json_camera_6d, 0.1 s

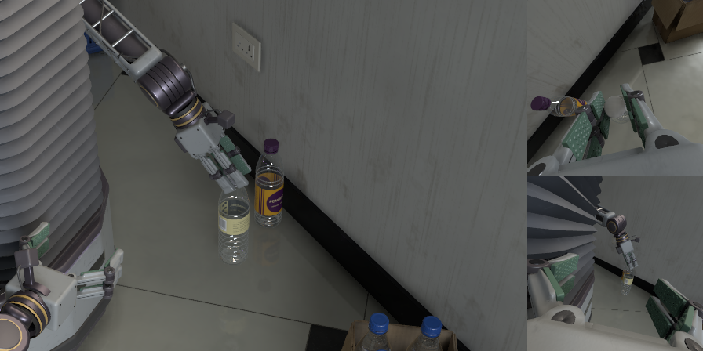R -276 111 1237, 31 -50 81, 93 32 -16, 112. L -57 -1 1556, 52 71 47, -11 61 -79, 30. Camera 1184, 3 -80 -60
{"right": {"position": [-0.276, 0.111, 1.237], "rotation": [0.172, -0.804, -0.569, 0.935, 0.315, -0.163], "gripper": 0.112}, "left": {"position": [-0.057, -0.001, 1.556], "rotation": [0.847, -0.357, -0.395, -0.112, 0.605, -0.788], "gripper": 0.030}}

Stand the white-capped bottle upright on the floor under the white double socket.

{"right": {"position": [-0.276, 0.111, 1.237], "rotation": [0.171, -0.805, -0.569, 0.935, 0.314, -0.163], "gripper": 0.112}, "left": {"position": [-0.060, -0.009, 1.564], "rotation": [0.850, -0.369, -0.377, -0.086, 0.608, -0.790], "gripper": 0.027}}
